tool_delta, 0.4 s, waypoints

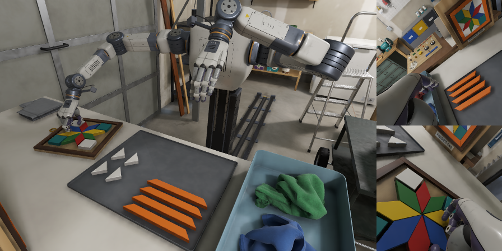R -521 577 902, 4 100 -1, -21 -1 -98, 30, tips 16 16 107, 16 78 108, 6 44 74, -10 41 64, -22 39 56. L 50 249 620, 0 100 0, 45 0 89, 96, tips 15 12 123, 21 -106 124, 4 -106 125, -13 -107 122, -28 -104 102. Base. Camera 608, 1 52 86, 100 -3 0

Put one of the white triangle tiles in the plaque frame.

R595536486502499452501t500500500i499500500m500500500r500499502l500500503 L500500500 B500500500
